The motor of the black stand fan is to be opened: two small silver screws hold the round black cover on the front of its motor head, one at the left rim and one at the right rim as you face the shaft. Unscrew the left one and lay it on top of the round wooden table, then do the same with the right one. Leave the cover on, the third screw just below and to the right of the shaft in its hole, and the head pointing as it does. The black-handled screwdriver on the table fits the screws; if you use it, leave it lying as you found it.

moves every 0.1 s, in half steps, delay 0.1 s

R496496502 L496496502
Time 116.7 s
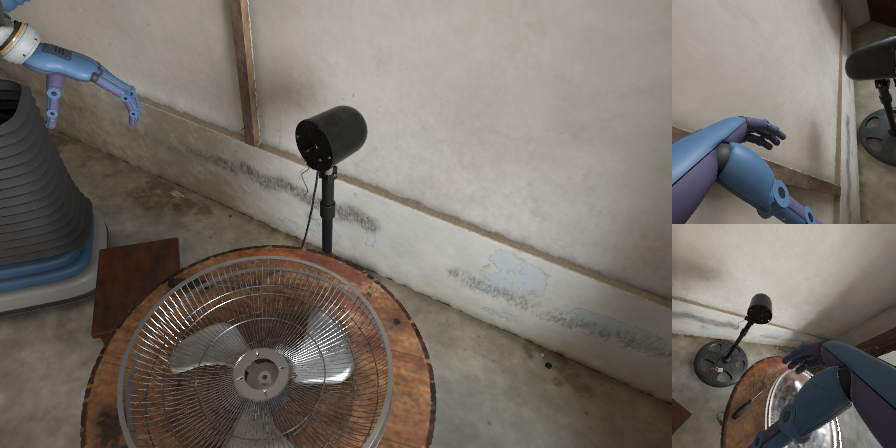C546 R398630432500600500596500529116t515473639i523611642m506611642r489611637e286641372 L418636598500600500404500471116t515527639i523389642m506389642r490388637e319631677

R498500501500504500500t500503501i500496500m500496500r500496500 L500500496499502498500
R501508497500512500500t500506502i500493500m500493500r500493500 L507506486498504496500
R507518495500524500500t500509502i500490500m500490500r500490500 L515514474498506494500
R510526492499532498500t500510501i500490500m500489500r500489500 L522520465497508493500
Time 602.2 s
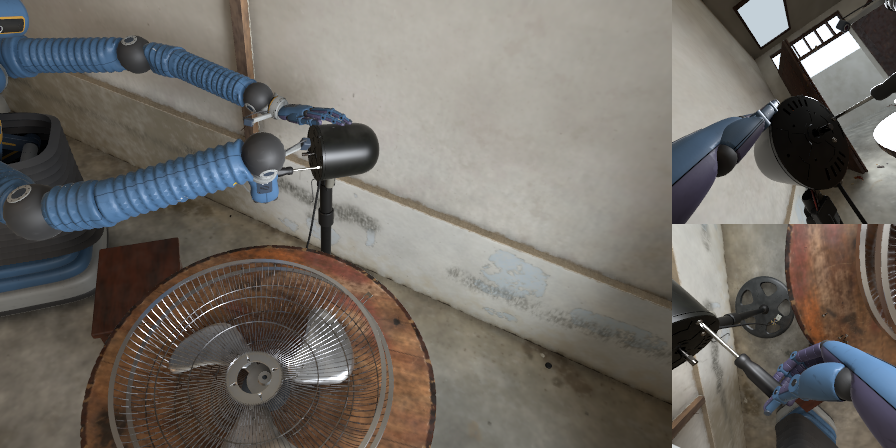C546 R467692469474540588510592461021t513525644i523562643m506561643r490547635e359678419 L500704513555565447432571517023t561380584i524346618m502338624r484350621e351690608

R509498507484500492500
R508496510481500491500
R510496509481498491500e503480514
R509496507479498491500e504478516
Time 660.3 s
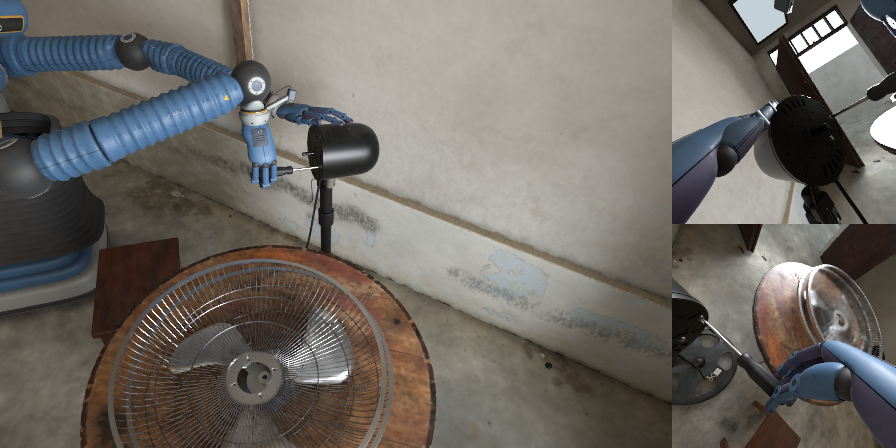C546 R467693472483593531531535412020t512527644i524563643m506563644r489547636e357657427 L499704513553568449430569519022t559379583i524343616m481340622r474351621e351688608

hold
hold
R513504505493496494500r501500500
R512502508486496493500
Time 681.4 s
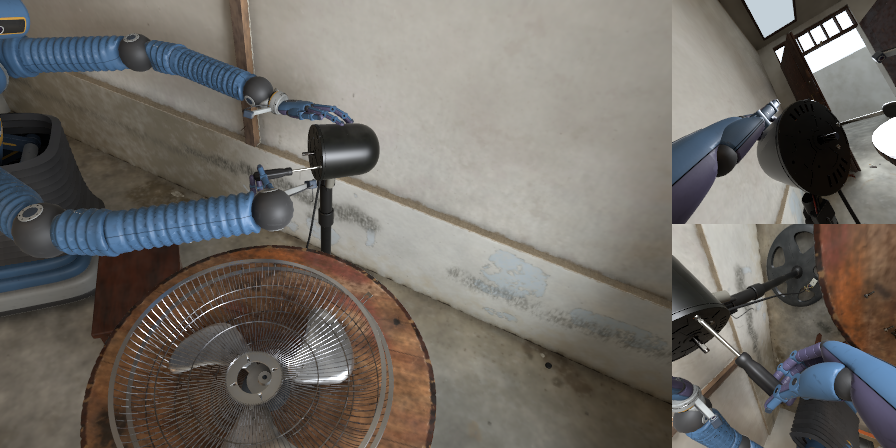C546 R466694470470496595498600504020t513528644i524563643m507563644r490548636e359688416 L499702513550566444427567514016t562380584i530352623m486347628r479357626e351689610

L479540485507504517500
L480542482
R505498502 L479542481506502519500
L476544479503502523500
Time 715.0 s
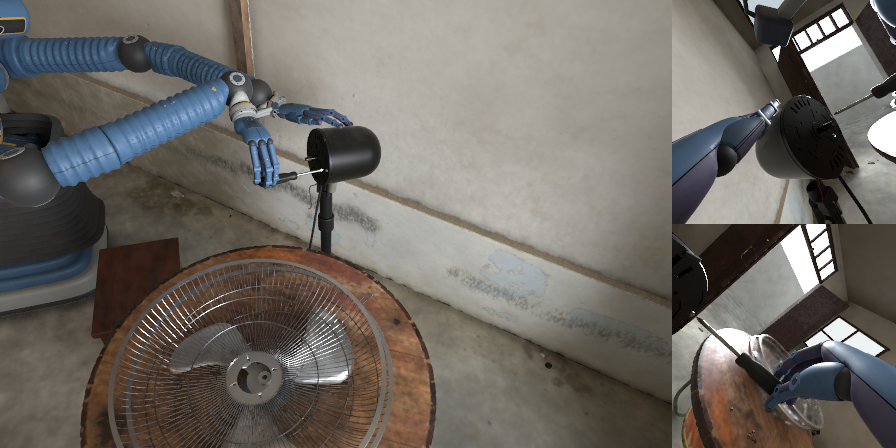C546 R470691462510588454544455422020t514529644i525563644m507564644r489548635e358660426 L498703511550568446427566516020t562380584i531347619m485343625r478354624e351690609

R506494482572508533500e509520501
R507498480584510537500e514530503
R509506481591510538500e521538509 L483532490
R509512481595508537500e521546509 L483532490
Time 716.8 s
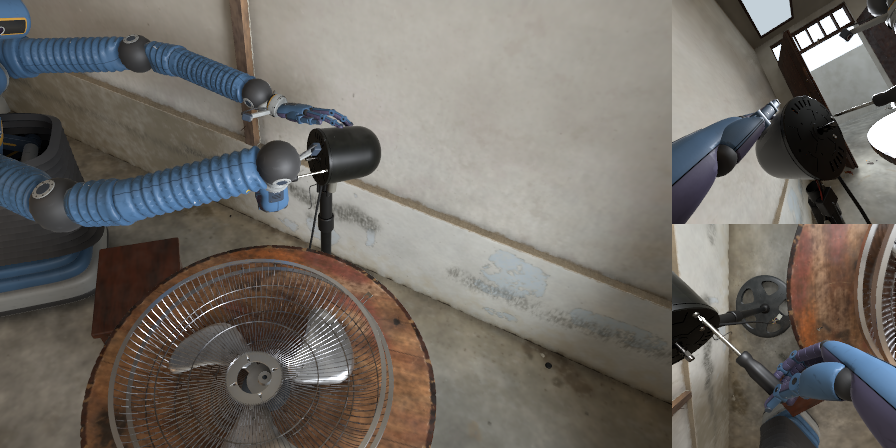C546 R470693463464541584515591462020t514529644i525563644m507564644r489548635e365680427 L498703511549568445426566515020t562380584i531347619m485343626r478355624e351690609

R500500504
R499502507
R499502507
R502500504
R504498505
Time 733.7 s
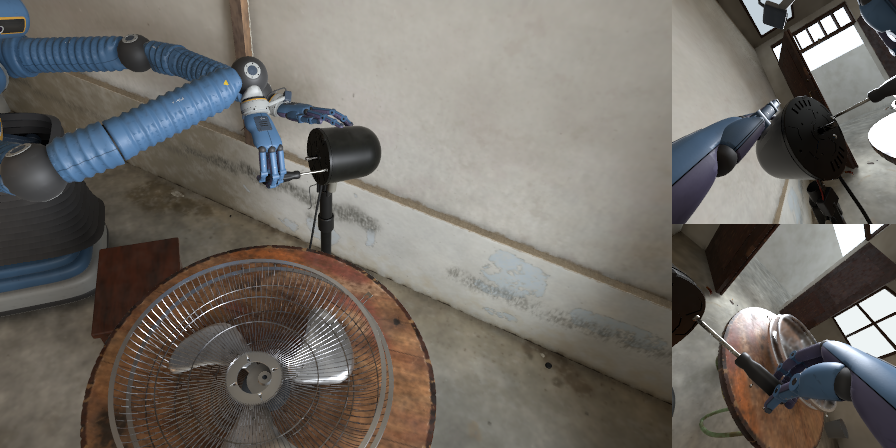C546 R472690463497597476545479413020t513528644i525563643m506563644r490542633e360660429 L498703512549568445426566515019t562380584i532348620m485345626r478356625e351689609

R497506514449494476500e505494513
R498504512452494479500e506494515
R500506506460494482500e508496514
R501504508468496485500
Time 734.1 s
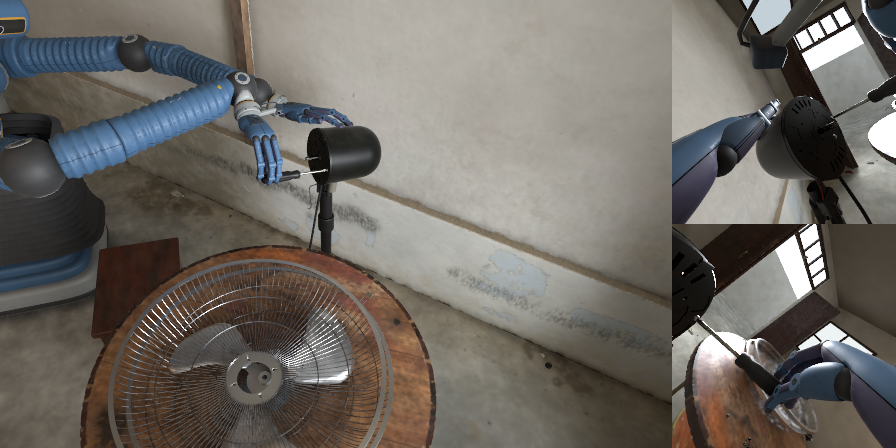C546 R472691463514581443542443429020t513528644i525563643m506563644r490542633e359658430 L498703512549568445426566515019t562380584i532348620m485345626r478356625e351689609

R500502506481498491500
R502502506
hold
hold
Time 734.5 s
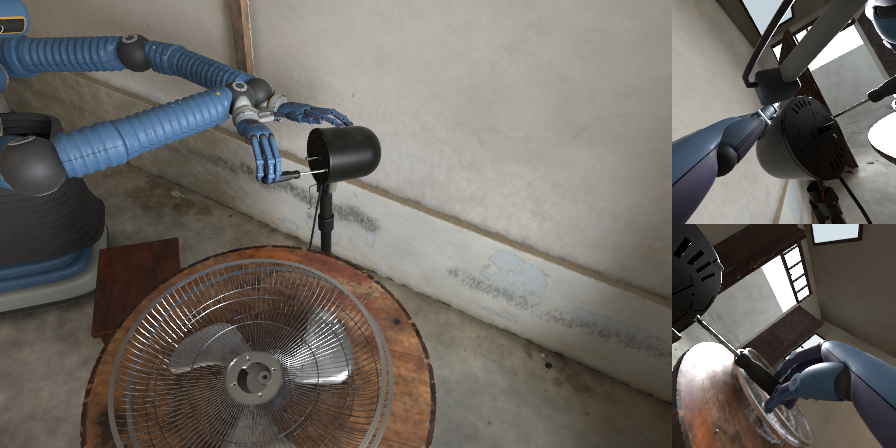C546 R472691463519573435539434436020t513528644i525563643m507563644r490542633e360657431 L498703512549568445426566515019t562380584i531348620m485345626r478356625e351689608

R498498501
R493498499
R490496496r499507504
R489494494503500501500r498511506 L482530488
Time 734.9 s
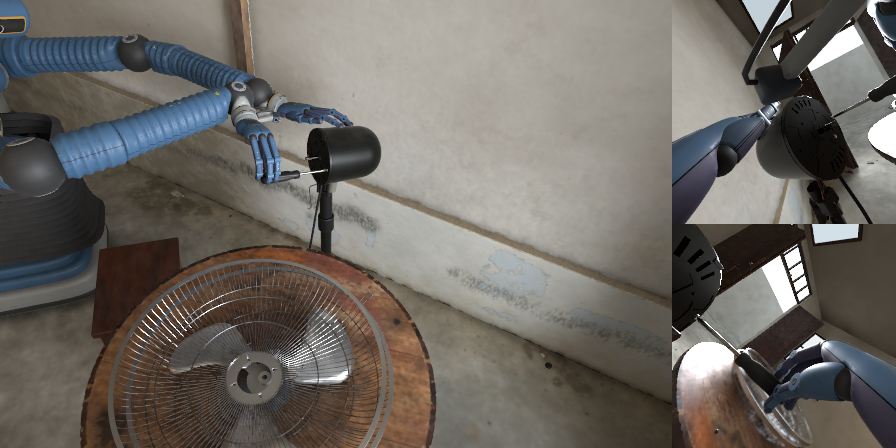C546 R471691463519573435540434437020t514528644i525563644m507563644r490540631e359657430 L498703512549568445426566515019t562380584i532348620m485345626r478356625e351689609

R491492495514502507500r498511506
R495494493529504514500r498511505
R501492491556508525500r500504502e502512495
R507490484580510536500r501497498e506516498
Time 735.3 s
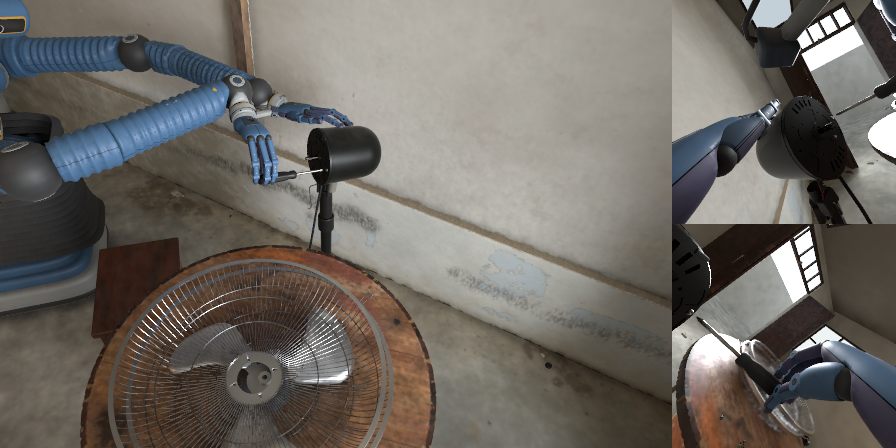C546 R469691462512584447542447426020t514528644i525563644m507563644r488554639e358658427 L498703512549568445426566515019t562380584i532348620m485345626r478356625e351689609

R509488481596510543500e511524500 L482530488
R511498478601510545500e517536504
R509504479604510542500e521548504
R507514484602510538500e527556508
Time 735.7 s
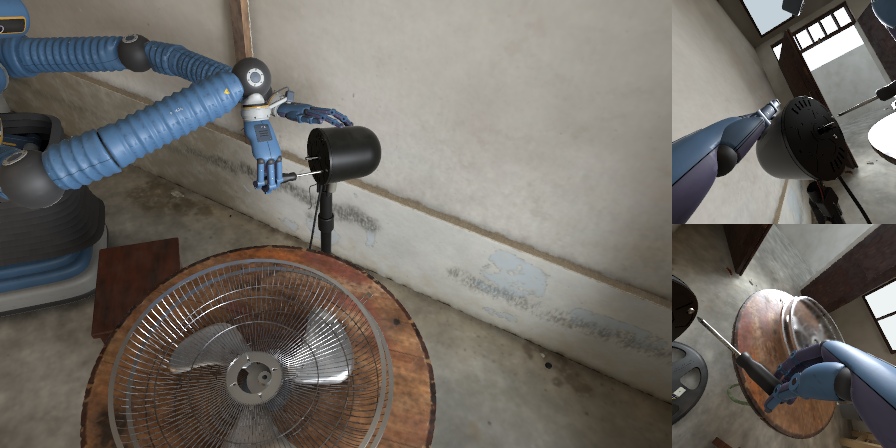C546 R470690462481597514541521411020t514528644i525563644m507563644r489550637e359662426 L498703512549568445426566515019t562380584i532348620m485345626r478356625e351689608

R506518489591510532500e523556510
R506518498575510525500
R504512500552506515500
R501506502530504509500
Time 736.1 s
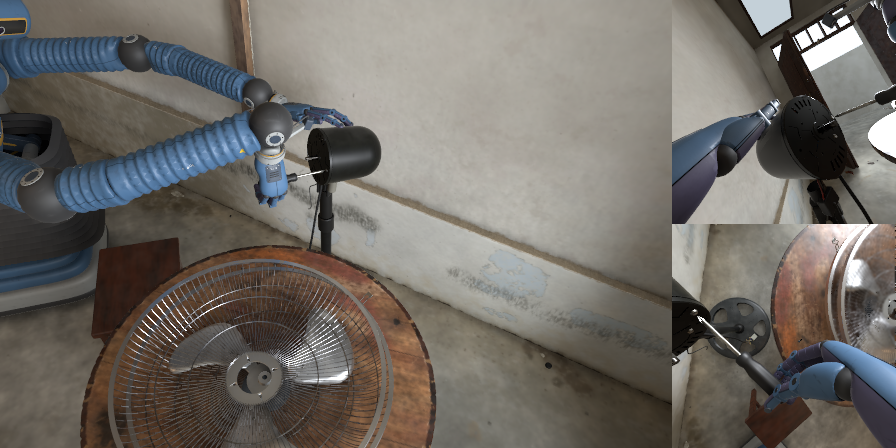C546 R470693463466565568525576440020t514528644i525563644m507563644r489550636e363673427 L499703512549568445426566515019t562380584i532348620m485345626r478356625e351689609

R499500503513502505500
hold
hold
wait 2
R499498503
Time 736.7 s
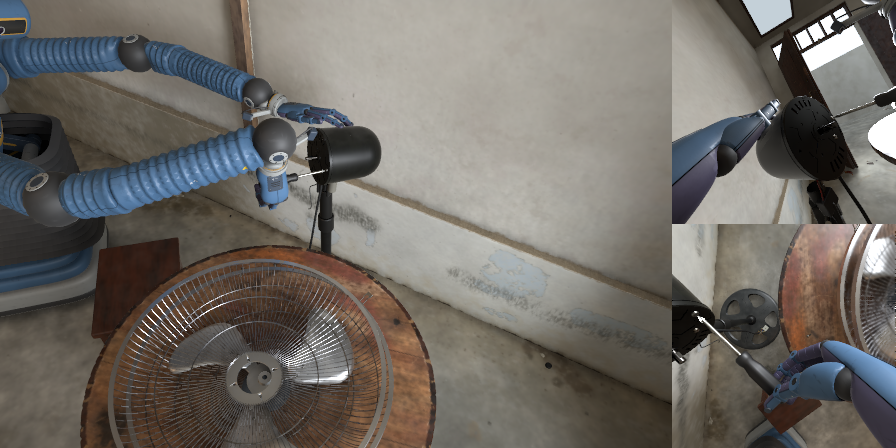C546 R470693463465557574521582447020t514528644i525563644m507563644r489550636e364676427 L498703511549568445426566515019t562380584i531348620m485345626r478356625e351689609

hold
R499500503 L482530488
R499500503
hold
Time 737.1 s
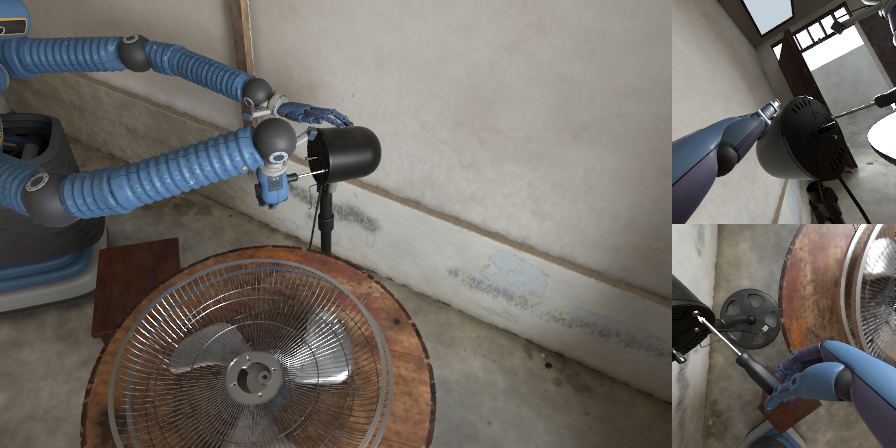C546 R470693463465557574521582447020t514528644i525563644m507563644r489550636e364676427 L498703511549568445426565515019t562380584i532348620m485345626r478356625e351689609

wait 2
R501496502
R503496501
R503498503
R506500504
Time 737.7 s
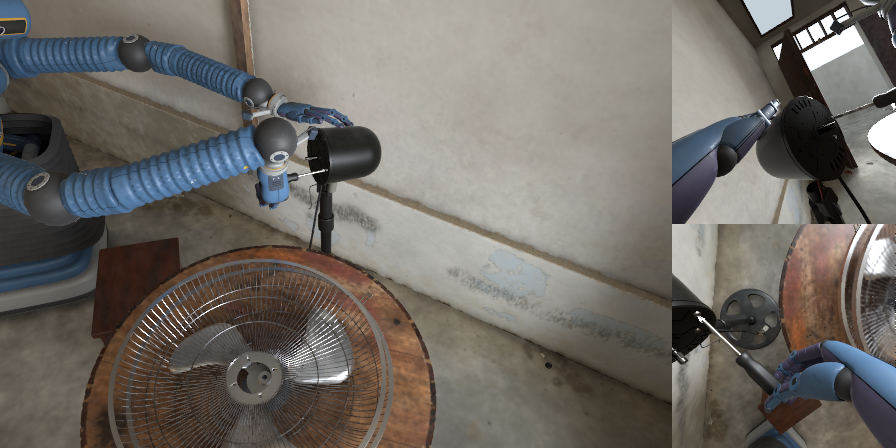C546 R471693463465557574521582447020t514528644i525563644m507563644r489550636e365676428 L498703511549568445426565515019t562380584i532348620m485345626r478356625e351689609

hold
R503498503r501496499
R502498506494500496500r501493497
R503494503484498493500r501491496
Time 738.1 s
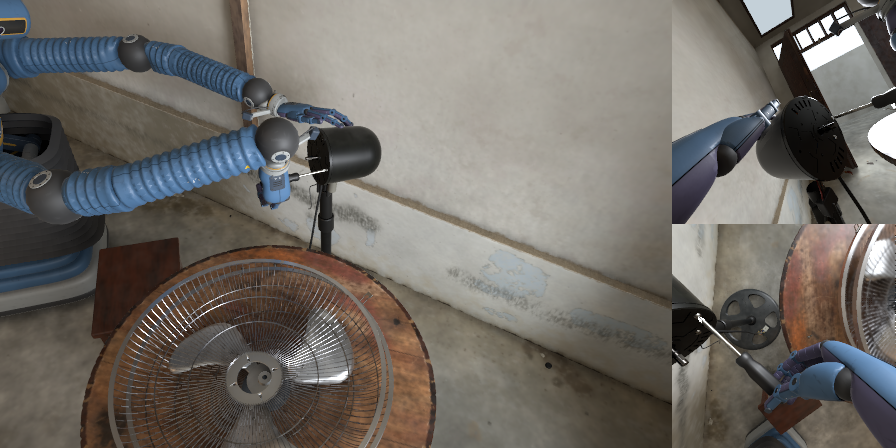C546 R471693463465557574521582447020t513528644i524563644m506563644r489550636e365676429 L498703511549568445426565515019t562380584i532348620m485345626r478356625e351689609

R503492503479496491500r501490495
R502492506475496491500r501491496
R503490507470496491500r501494497e499482513
R503490507467496488500e503476512
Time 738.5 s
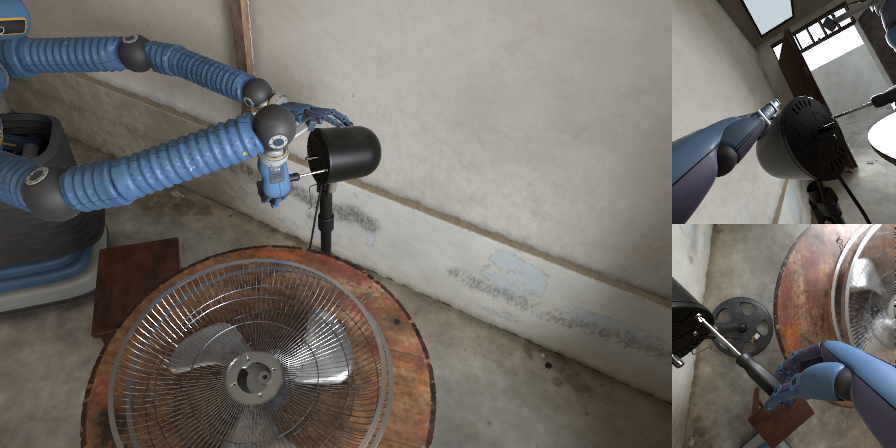C546 R472692463466569564526572436020t514528644i524563643m506563644r490544634e364673429 L498703511549568445426565515019t562380584i532348620m485345626r478356625e351689609

R503488507462494486500e498476510
R504490509457494485500e498480512
R501490513451494481500e499474509
R500488515444494480500r499504501
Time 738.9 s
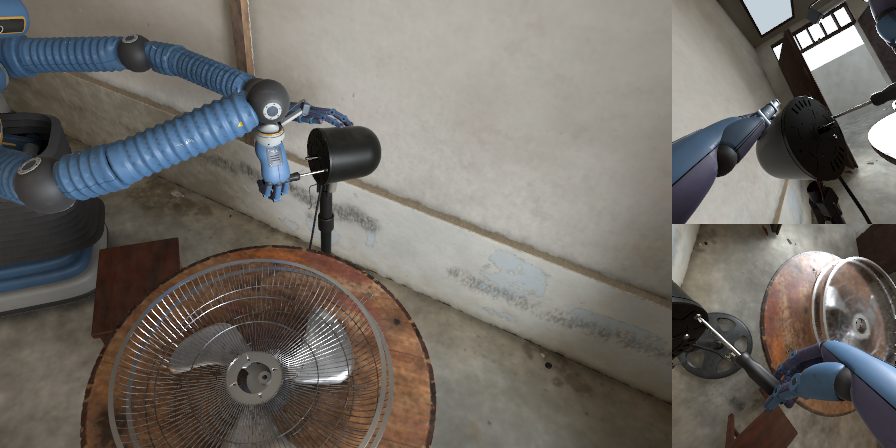C546 R472691462471586542535550421020t514528644i525563643m506563644r491544634e363667429 L498703512549568445426566515019t562380584i532348620m485345626r478356625e351689609

R499490518441494479500r498507502
R499492518441494477500r497509503
R497498519439494473500r497509504e497480508 L482530488
R495500519441494472500r499505503e497480508
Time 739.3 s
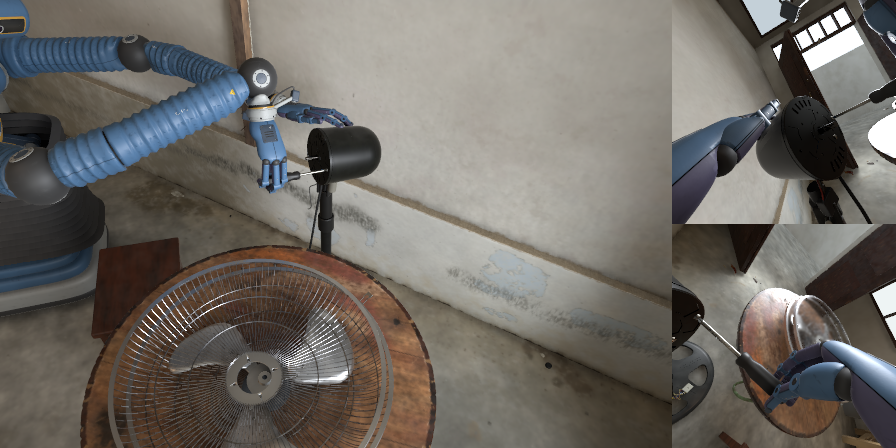C546 R472690463485599503543509410020t513528644i524563644m506563644r489549636e361662429 L498703512549568445426566515019t562380584i532348620m485345626r478356625e351689608

R496500517442492474500r501498500e499486509
R497502514444492475500e505494511
R496506512449492476500e505494511
R496508512454494478500e505494513
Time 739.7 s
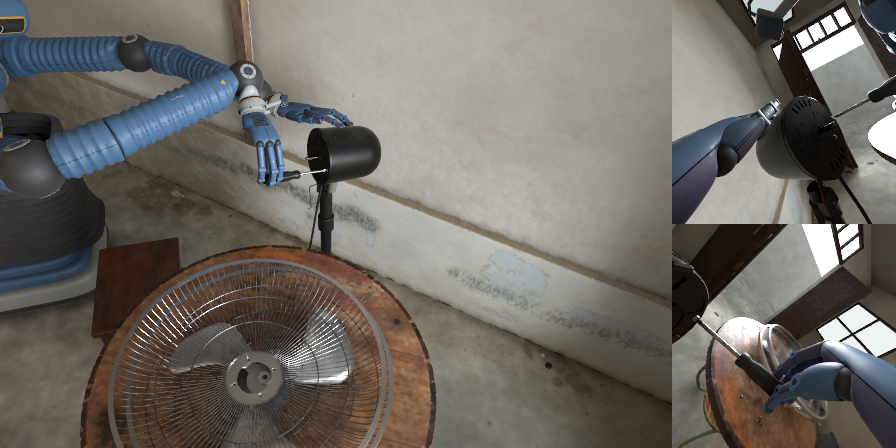C546 R472690463504592461544464418020t513528644i524563644m506563644r488552638e359658430 L498703512549568445426566515019t562380584i532348620m485345626r478356625e351689609

R498504510460494482500
R498504510468496485500
R493504505481498491500
R491502499
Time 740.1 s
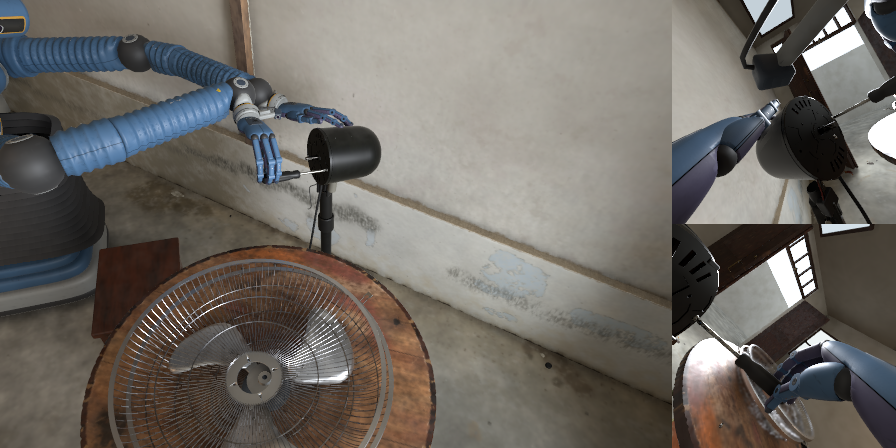C546 R472691463517576437540436434020t513528644i524563644m506563644r488551637e359656431 L498703512549568445426565515019t562380584i532348620m485345626r478356625e351689608

R488498496
R488496496503500501500
R493492494514500507500
R497492493529504514500e501506497
